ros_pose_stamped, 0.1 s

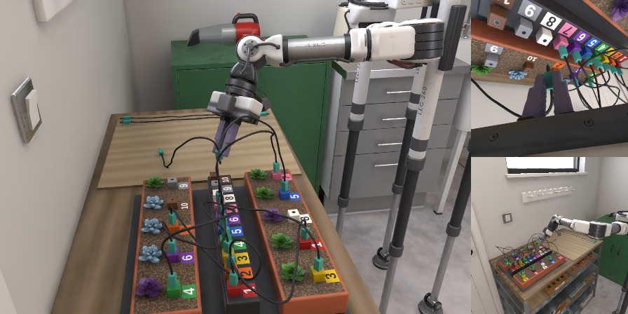R 803 266 170, 47 34 -82, -52 85 5, 11. Base. Camera 1076 1047 609, -32 -81 -48, -93 37 -1
pose: {position: {x: 0.8029, y: 0.2662, z: 0.1701}, orientation: {x: -0.252, y: 0.919, z: 0.107, w: 0.285}}
gripper: {position: 0.0107}
base: {forward: 0.0000, left: 0.0000, turn_left: 0.000}

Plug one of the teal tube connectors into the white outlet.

pose: {position: {x: 0.8116, y: 0.2761, z: 0.1316}, orientation: {x: -0.271, y: 0.900, z: 0.106, w: 0.325}}
gripper: {position: 0.0000}
base: {forward: -0.0001, left: -0.0001, turn_left: 0.000}
